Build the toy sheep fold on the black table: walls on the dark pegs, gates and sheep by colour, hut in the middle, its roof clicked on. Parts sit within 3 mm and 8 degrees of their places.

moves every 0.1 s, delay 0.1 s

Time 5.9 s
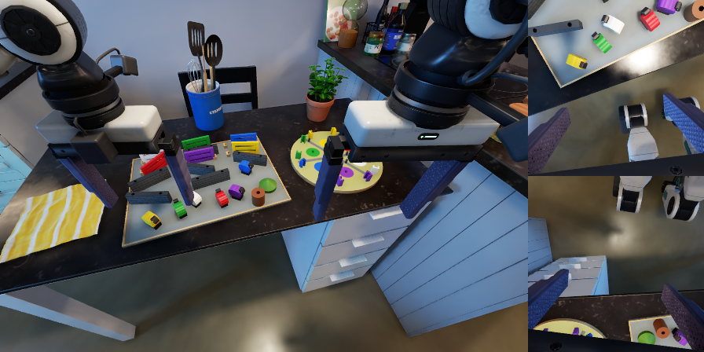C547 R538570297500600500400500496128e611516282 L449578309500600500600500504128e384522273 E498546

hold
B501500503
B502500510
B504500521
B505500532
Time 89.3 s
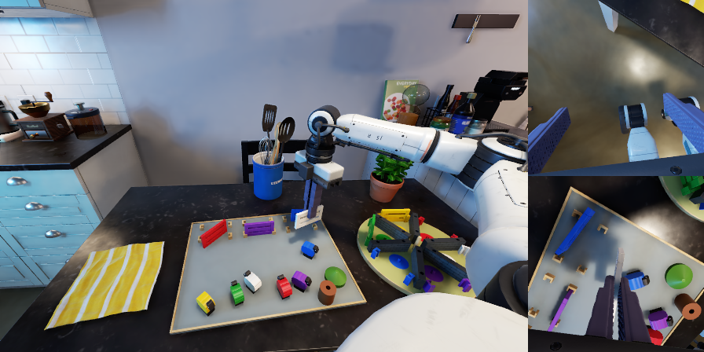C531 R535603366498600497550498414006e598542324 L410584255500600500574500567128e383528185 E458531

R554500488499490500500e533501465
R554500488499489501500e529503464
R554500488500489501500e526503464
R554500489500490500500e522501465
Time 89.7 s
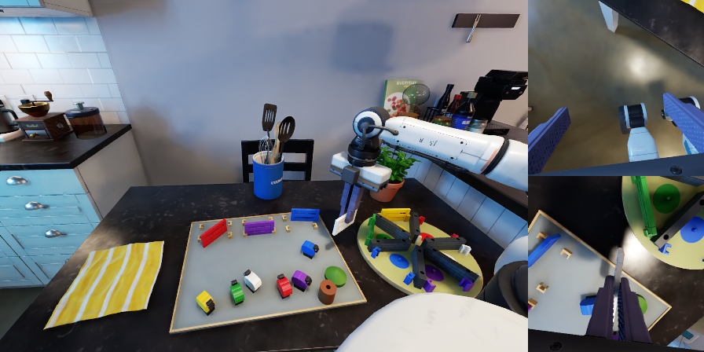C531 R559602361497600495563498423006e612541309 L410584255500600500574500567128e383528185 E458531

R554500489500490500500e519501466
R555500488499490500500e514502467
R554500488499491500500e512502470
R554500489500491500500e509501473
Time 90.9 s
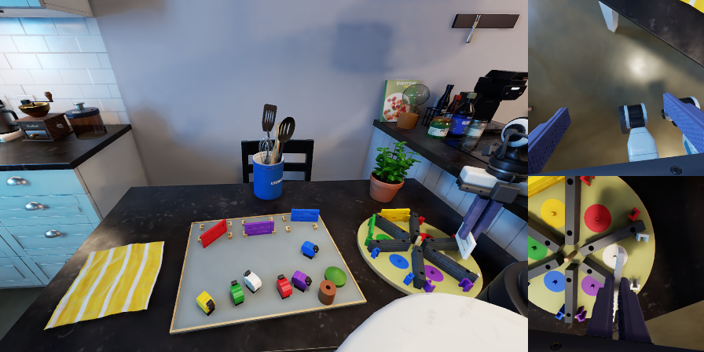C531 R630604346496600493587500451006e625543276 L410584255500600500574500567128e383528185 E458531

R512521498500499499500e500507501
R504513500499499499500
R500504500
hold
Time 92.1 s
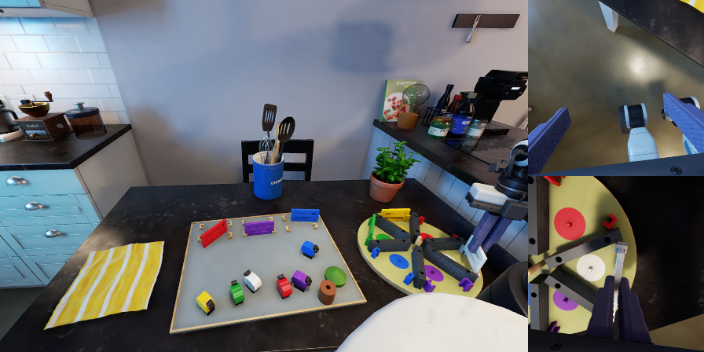C531 R638614345496600493589500454006e625545276 L410584255500600500574500567128e383528185 E458531

R499512498507500497500
R499513498505500498500
R500512499
R500507500
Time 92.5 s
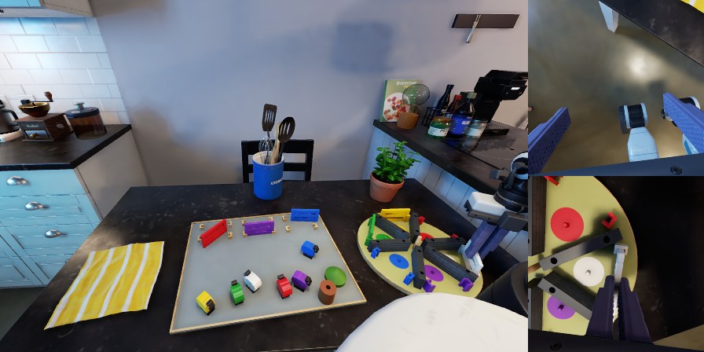C531 R638619344500600500589500454006e626547270 L410584255500600500574500567128e383528185 E458531

hold
hold
R500502500499500500510
R500501500
hold
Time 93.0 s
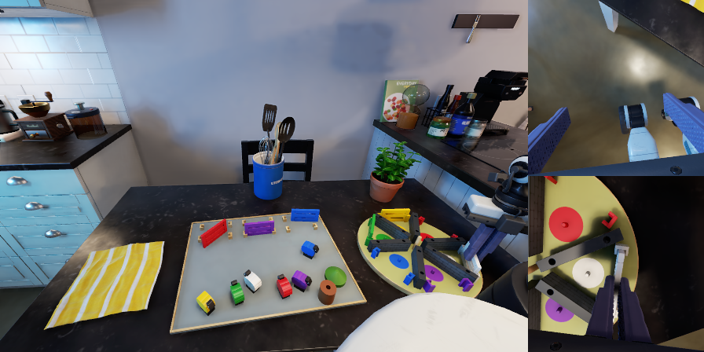C531 R638620344500600500589500454006e626547270 L410584255500600500574500567128e383528185 E458531

R500500500
hold
hold
hold
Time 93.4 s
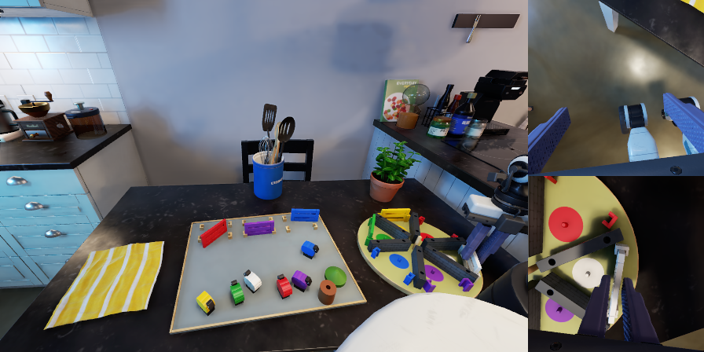C531 R638620344500600500589500454016e626547270 L410584255500600500574500567128e383528185 E458531

hold
hold
hold
R500487500e500500498
R497474501500500500507e500497497
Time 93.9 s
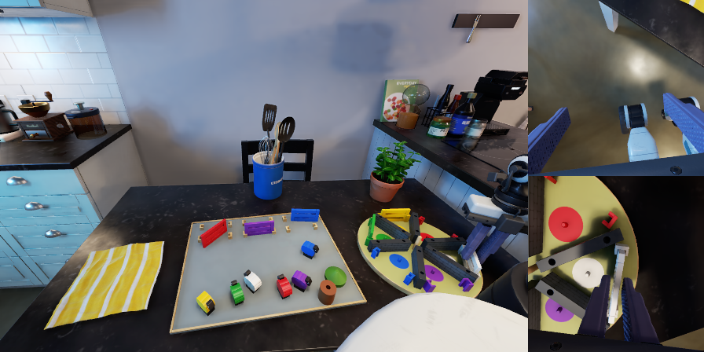C531 R638620344500600500589500454016e626547270 L410584255500600500574500567128e383528185 E458531

R486472502
R472478504
R459486506500501500500
R450493507e499501509
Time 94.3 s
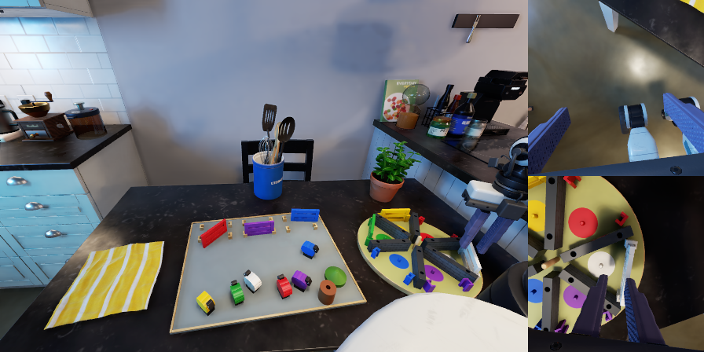C531 R632609345501600500589500454023e626544270 L410584255500600500574500567128e383528185 E458531

R446498508500501501500
R446500509500501501500
R446500508500502501500
R445500508e496501523
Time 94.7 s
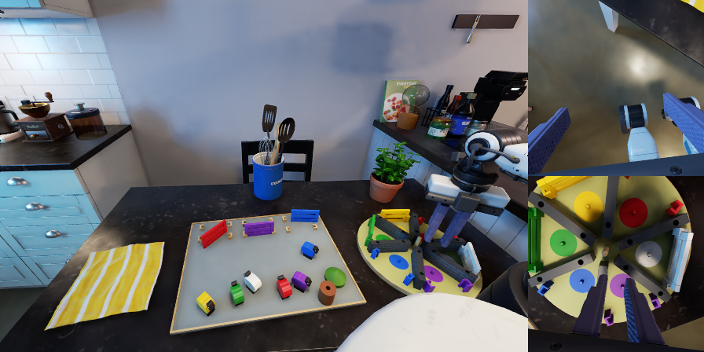C531 R609608348501600500588500452023e625545275 L410585255500600500574500567128e383528185 E458531

R446500508500502500500e494501528
R446500508500502500500e491501532
R446499508500502501500e489499534
R446499509500502501500e487499535
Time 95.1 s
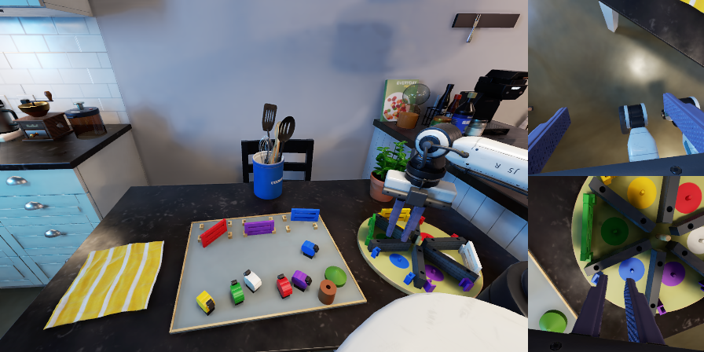C531 R585608352501600500586499449023e623544287 L410584255500600500574500567128e383528185 E458531

R446500508500502501500
R446500508500503501500
R446500508
R446500508500502500500
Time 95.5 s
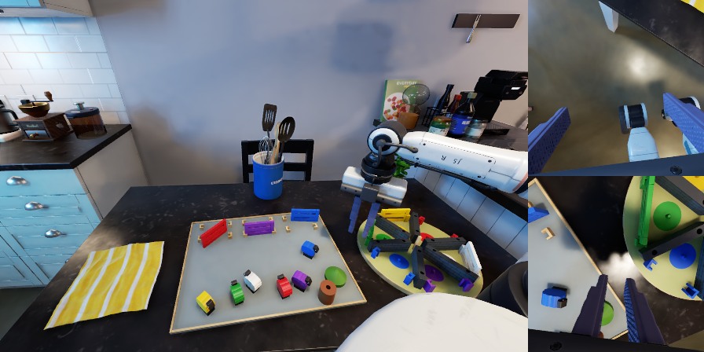C531 R561607355500600500584500446023e615543304 L410584255500600500574500567128e383528185 E458531

R446500508500503500500
R446500509500503501500
R446500509500502501500
R446499508501502501500
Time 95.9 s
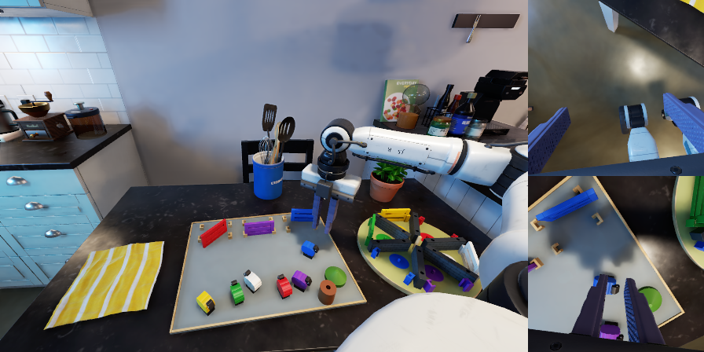C531 R540608358501600500583499444023e601542321 L410584255500600500574500567128e383528185 E458531

R446499508501502500500
R446500508500502500500e455496526 Le500500500
R446500508500502501500e453495522
R446499509501502501500e453497518
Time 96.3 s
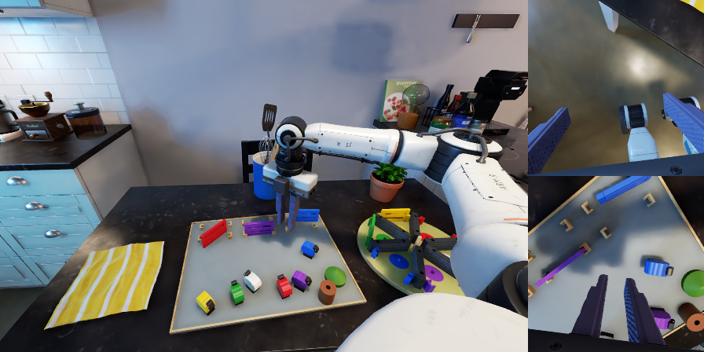C531 R513608362501600499580499441023e582541334 L410584255500600500574500567128e383528185 E458531

R446500508e450499515
R445500508501501501500e449498511
R446500509501502501500
R447500509
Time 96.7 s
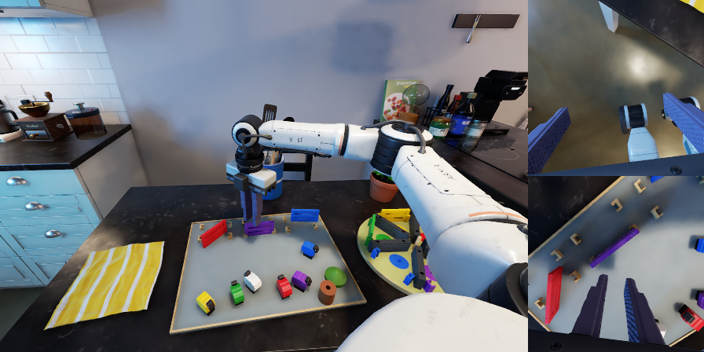C531 R489608365500600500579499439023e559540341 L410584255500600500574500567128e383528185 E458531

R449505508
R455510507
R468515505
R482517503
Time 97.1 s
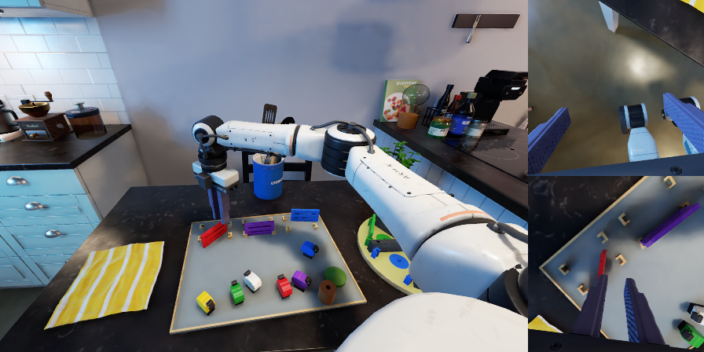C531 R467610369500600500578500438023e536541340 L410584255500600500574500567128e383528185 E458531

R493512502
R498504502500501500500
R500500501
hold
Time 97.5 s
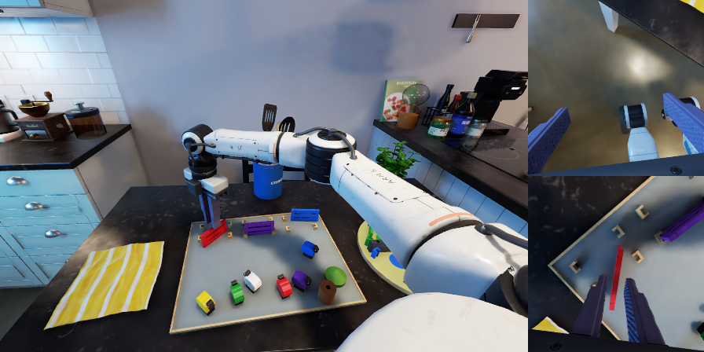C531 R461614369500600500578500437023e530543339 L410584255500600500574500567128e383528185 E458531

hold
hold
R500509500
R500518500
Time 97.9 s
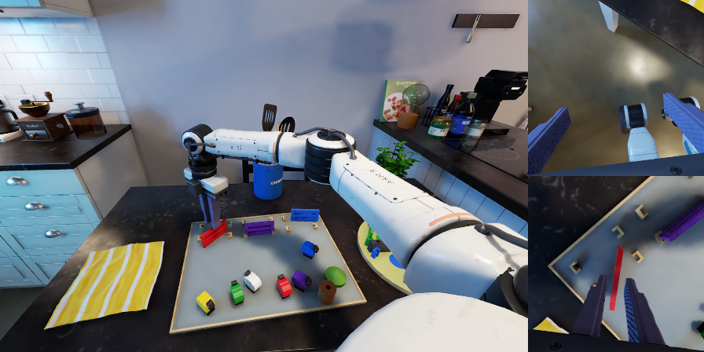C531 R462614369500600500578500437023e530543339 L410584255500600500574500567128e383528185 E458531

R499520500
R499515500
R500509500
hold
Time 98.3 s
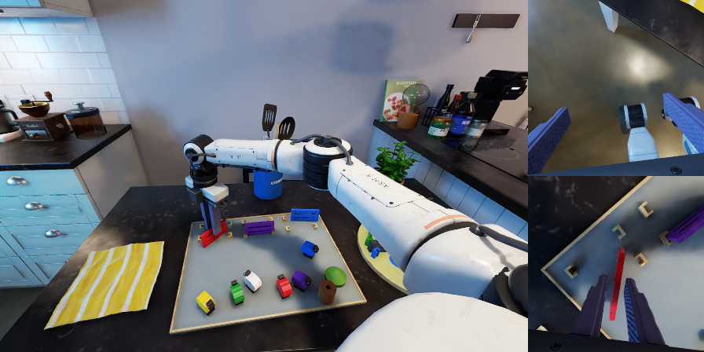C531 R461622369500600500578500437023e529547339 L410584255500600500574500567128e383528185 E458531

hold
R500499500500500500477
hold
hold
hold
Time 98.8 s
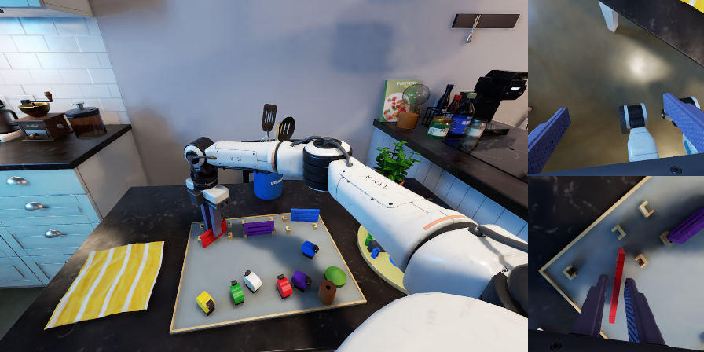C531 R461622369500600500578500437023e529547339 L410584255500600500574500567128e383528185 E458531

hold
hold
hold
hold
R500486500
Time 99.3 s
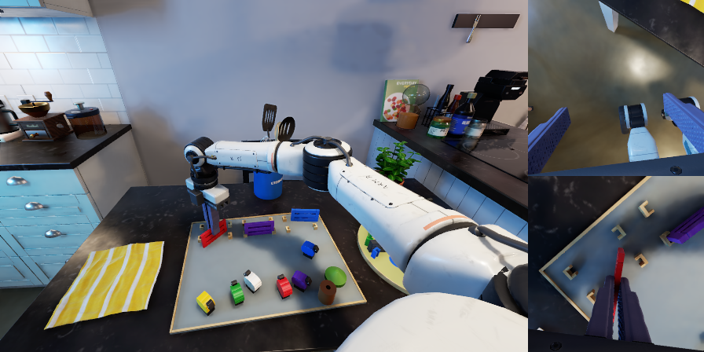C531 R461622369500600500578500437006e529547339 L410584255500600500574500567128e383528185 E458531

R501472500
R506465500500499500500
R514467499499498500500
R528475500499496499500
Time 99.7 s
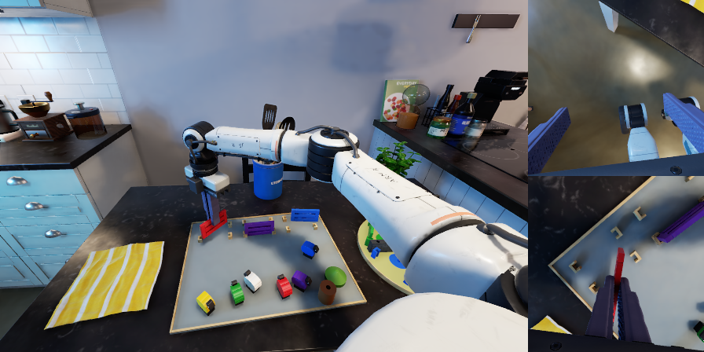C531 R463611369500600500578500438006e531543340 L410584255500600500574500567128e383528185 E458531

R540484501499494499500
R548492502499492500500
R553497501498491500500
R554499501498490499500
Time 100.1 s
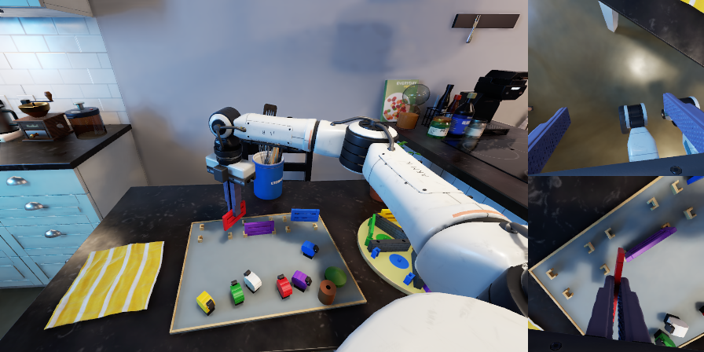C531 R481604370500600499584499446006e548539341 L410584255500600500574500567128e383528185 E458531

R553499501499490499500
R553499501499490499500
R554499501499489499500
R553499501499488500500
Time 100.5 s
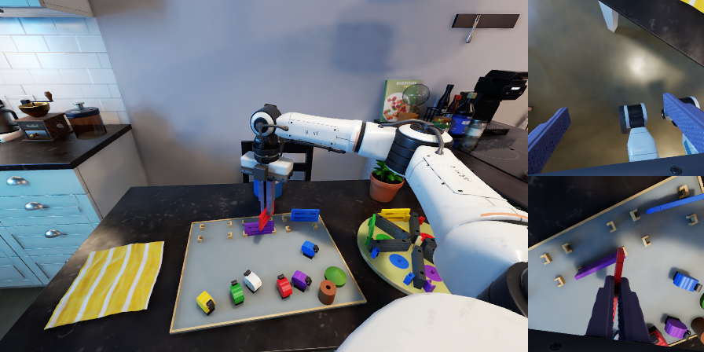C531 R505604371501600498592498460006e569540339 L410584255500600500574500567128e383528185 E458531

R553499501499488500500
R553499501499488499500
R553500501499488499500
R554500501499488499500
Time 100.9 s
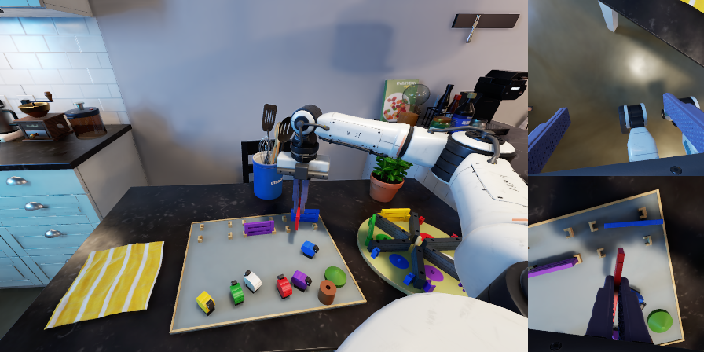C531 R529603371501600497597498478006e587541331 L410584255500600500574500567128e383528185 E458531

R554499502499487500500
R553498502499487500500
R553499501499487499500
R553499501499487499500
